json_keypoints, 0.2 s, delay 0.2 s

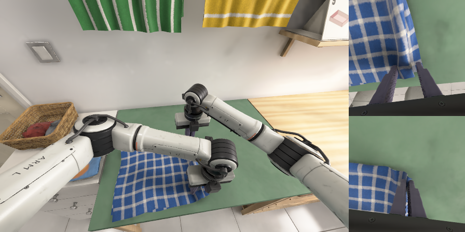R 497 -67 841, 3 1 -100, 14 -99 0, 5. L 296 -95 812, -1 6 -100, 14 -99 -7, 44. Base. Head 0 45. Camera 151 0 1344, 71 0 -71, 0 -100 0
{"right": {"points": [494.3, -67.9, 961.4, 495.7, -54.4, 841.5, 499.2, -79.4, 841.3]}, "left": {"points": [296.7, -102.3, 931.6, 300.0, -126.1, 809.7, 291.2, -62.9, 813.9]}, "base": [0.0, 0.0, 0.000], "head": [0.002, 0.784]}

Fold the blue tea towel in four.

{"right": {"points": [494.2, -67.9, 961.4, 495.8, -55.9, 841.5, 499.0, -78.1, 841.4]}, "left": {"points": [297.3, -99.4, 919.3, 300.6, -123.4, 797.5, 291.8, -60.2, 801.5]}, "base": [-0.2, 0.0, 0.000]}
